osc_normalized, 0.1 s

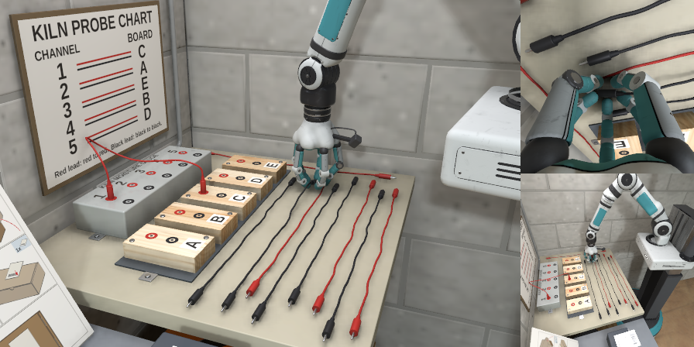R 505 -112 16, 1 -3 -100, 87 50 -1, 28, tips 0 -22 147, 21 -6 147, 13 18 147, -13 17 147, -21 -7 144. Base. Camera 34 858 468, 50 -78 -38, -84 -54 0

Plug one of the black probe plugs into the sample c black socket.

[-0.003, -0.001, -0.004, -0.036, -0.007, -0.001, 0.80, 0.000, 0.006, 0.001, -0.010, 0.000, 0.001, 0.010, 0.014, -0.001, 0.004, -0.007, 0.001, 0.012, 0.002, 0.004, 0.000, 0.000, 0.000]
